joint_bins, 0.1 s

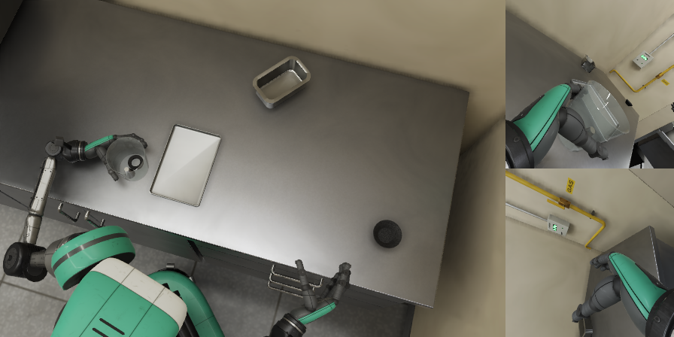R joints 57 53 -28 137 27 -58 153, 542 -95 307, 54 83 13, 83 -50 -27, 96, tips 15 -12 123, 21 106 124, 4 106 125, -13 107 122, -28 104 102. L joints -39 18 70 109 135 -76 3, 247 467 60, 43 -89 -15, -90 -44 0, 96, tips 15 19 119, 21 -112 121, 4 -113 122, -12 -113 119, -28 -109 99. Torso joints 172. Camera 324 -158 1481, 16 28 -95, 87 -48 0

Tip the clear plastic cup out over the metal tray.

128 128 128 128 128 128 128 255 128 128 128 128 128 128 128 128 128 128 128 128 128 128 128 128 128 128 128 128 128 128 255 128 128 128 128 128 128 128 131 128 128 130 128 128 132 129 128
